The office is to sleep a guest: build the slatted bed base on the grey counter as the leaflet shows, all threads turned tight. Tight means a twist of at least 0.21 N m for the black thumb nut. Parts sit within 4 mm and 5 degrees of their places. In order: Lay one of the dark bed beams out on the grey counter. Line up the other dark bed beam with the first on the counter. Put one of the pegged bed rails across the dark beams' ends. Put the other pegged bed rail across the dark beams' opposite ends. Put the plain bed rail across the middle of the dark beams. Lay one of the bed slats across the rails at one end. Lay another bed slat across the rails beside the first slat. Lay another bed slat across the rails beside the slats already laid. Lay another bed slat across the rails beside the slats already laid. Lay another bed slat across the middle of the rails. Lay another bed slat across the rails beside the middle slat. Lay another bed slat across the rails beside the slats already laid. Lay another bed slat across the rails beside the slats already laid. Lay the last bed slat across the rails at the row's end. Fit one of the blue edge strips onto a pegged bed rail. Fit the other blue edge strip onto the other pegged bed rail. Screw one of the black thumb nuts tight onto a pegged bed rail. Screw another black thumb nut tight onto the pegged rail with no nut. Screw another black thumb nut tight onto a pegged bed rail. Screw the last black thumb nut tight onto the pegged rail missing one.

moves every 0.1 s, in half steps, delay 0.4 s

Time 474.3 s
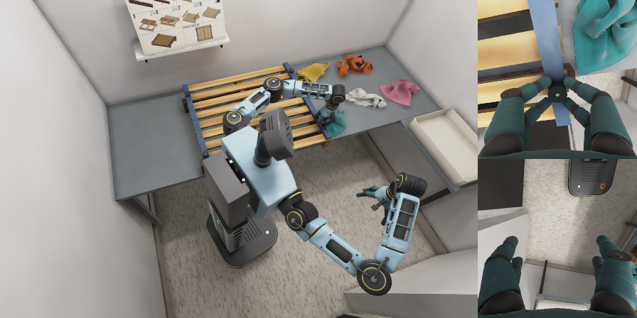C562 R638730326500600500447500585112t519434631i519566631m481566631r481434631e607704262 L620770456500600500598500520018t518517631i519483631m481482631r481516631e544718463

L496498501500354500500e502496500
L496500501500354500500
L498498500500354500500
L498498500500354500500
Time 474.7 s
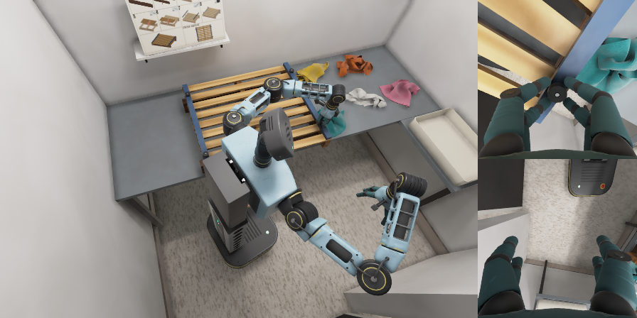C562 R638730326500600500447500585112t519434631i519566631m481566631r481434631e607705262 L621770456500600500557500582019t518518631i519483631m481483631r481517631e544718463

L498498500500354500500
L496500501500354500500e502498500
L496500501500354500500
L496500501500354498500
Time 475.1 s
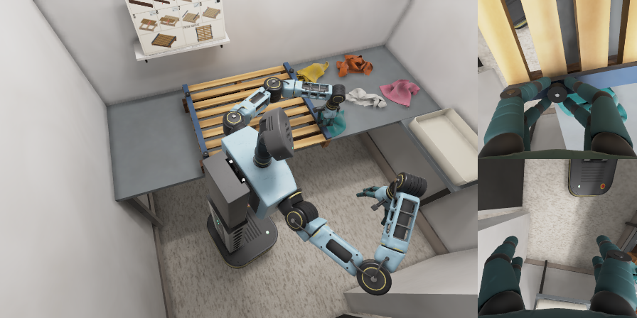C562 R638730326500600500447500585112t519434631i519566631m481566631r481434631e607705262 L620770456500600500489500599019t518518631i519483631m481483631r481517631e544718463

L496498501500352498500
L496498501500354500500
L498498500500354500500
L498500500500354500500e502498498
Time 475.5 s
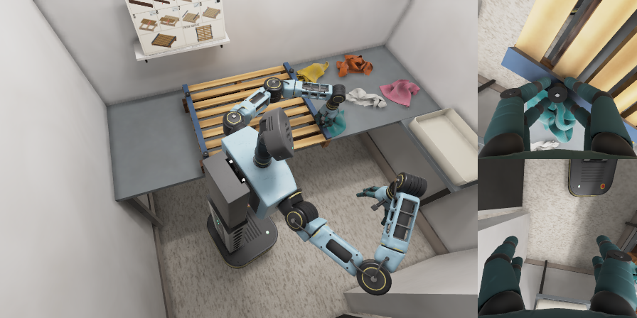C562 R638730326500600500447500585112t519434631i519566631m481566631r481434631e607705262 L621770456499600500415499552019t518518631i519483631m481483631r481517631e544718463

L498500500500354500500
L496500501500354500500
L496498501500354500500
L496498501500354498500
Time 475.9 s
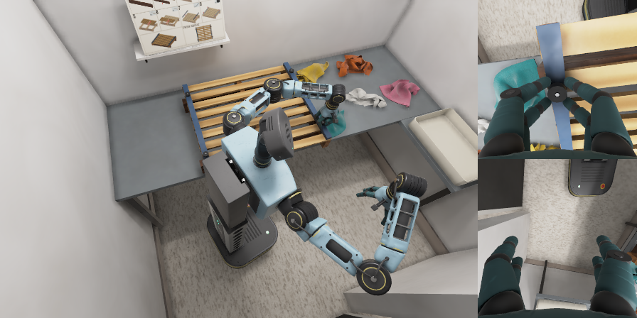C562 R638730326500600500447500585112t519434631i519566631m481566631r481434631e607705262 L621770456500600500404500473019t518518631i519483631m481483631r481517631e544719463

L496498501502354498500e500498502
L496500501500354500500
L498498500500354500500
L498500500500352500500t500495500i500504500m500505500r500495500
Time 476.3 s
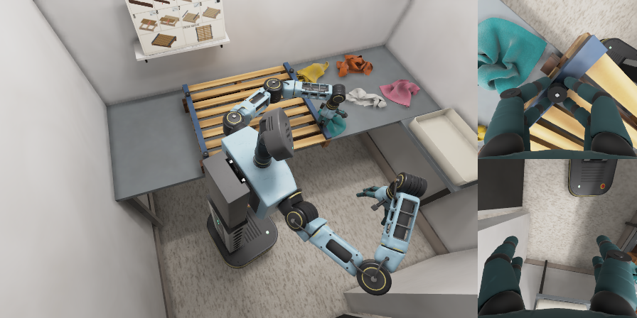C562 R638730326500600500447500585112t519434631i519566631m481566631r481434631e607705262 L621770456499600500454499411019t518518631i519483631m481483631r481517631e544719463

L498498500500352500500
L496500501500360500500t500495500i500504500m500505500e504502497
L496498501500400500500t500496500i500504500m500505500r500496500
L496498501500444500500t500499500i500501500m500501500r500499500
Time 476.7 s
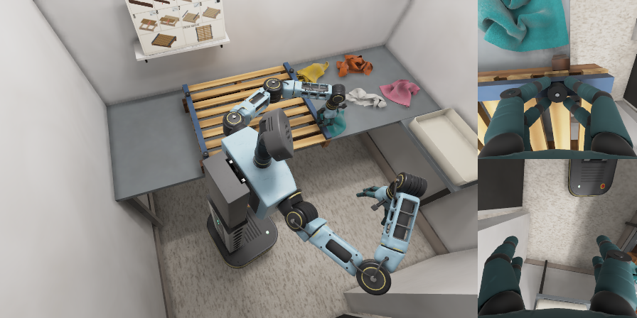C562 R638730326500600500447500585112t519434631i519566631m481566631r481434631e607705262 L621770456500600500533500406018t518517631i519483631m481483631r481517631e544719463

Lt500492496i500511495m500512494r500489495
Lt500486493i500520490m500521489r500480490
Lt500490495i500514494m500515493r500485493
Lt500492497i500512495m500513494r500487494
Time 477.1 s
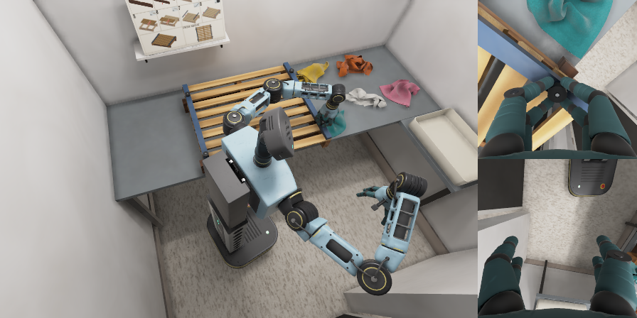C562 R638730326500600500447500585112t519434631i519566631m481566631r481434631e607704262 L621770456500600500584500446009t518512631i519487631m481487631r481512631e544719463

L498498500500524500500m500512495
L498498500500568500500t500494498i500511495
L498498500500610500500m500511495r500488495
L498498500500634498500i500509496m500510496r500489496e502494500
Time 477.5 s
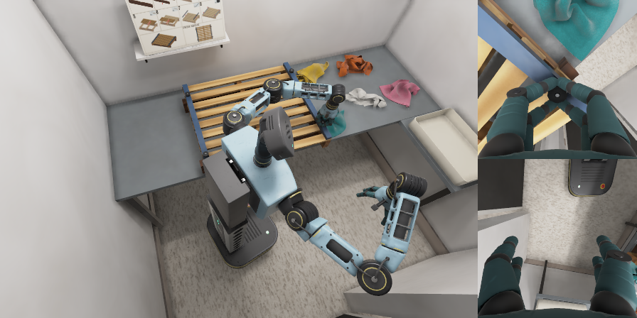C562 R638730326500600500447500585112t519434631i519566631m481566631r481434631e607704262 L621770456500600500589500454000t519506629i519493629m481494629r481507629e544719463

L498498500500642498500r500489495
L498498500500644498500
L498498500500646500500t499495498r500490495
L498498500500646500500t499496499i500508497m500508496r500491496
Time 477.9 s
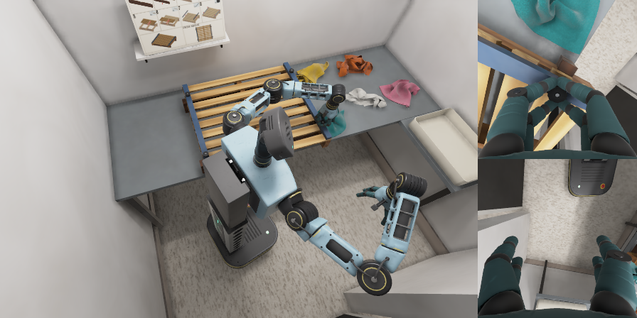C562 R638730326500600500447500585112t519434631i519566631m481566631r481434631e607704262 L620770456500600500565500424000t519506629i519493629m481494629r481507630e544720463

L498500500500646500500t499497499i500506498m500507497r500493497e502496498
L498500500500646500500m500506497
L496500501500646500500t500498499i500504498m500505498r500495498
L496500501500648500500t500499500i500503499m500503499r500496499
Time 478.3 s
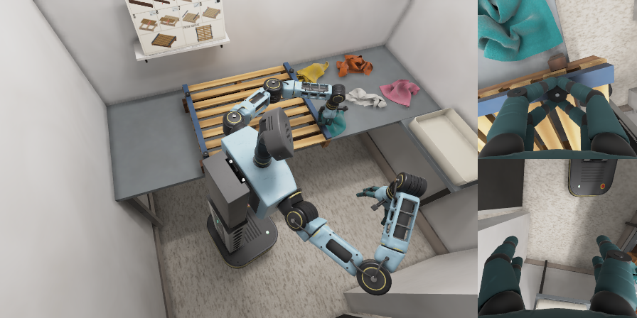C562 R638730326500600500447500585112t519434631i519566631m481566631r481434631e607704262 L621770456500600500491500400000t519506629i519493629m481494630r481507630e544719463

L496500501500648500500i500502499m500502499e502496500
L498500500500646500500t499500500r500497499
L498500500500646500500i500501500m500501500
L498500500498646500500t499501500m500501500r500498499
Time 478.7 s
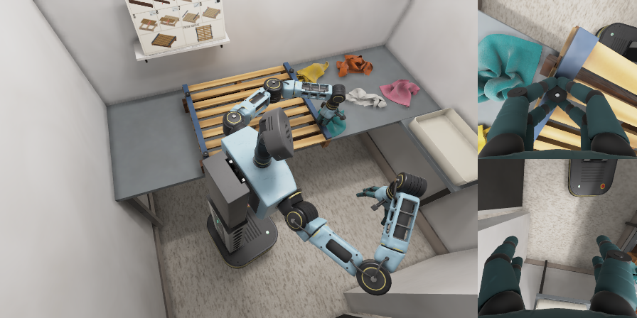C562 R638730326500600500447500585112t519434631i519566631m481566631r481434631e607705262 L621770456500600500421500438000t519507630i519492630m481493630r481508630e544719463

L496500501500646500500i500500501r500499499
L496500501500646500500m500501500e502496500
L496500501500646500500
L496500501500646500500i500501500
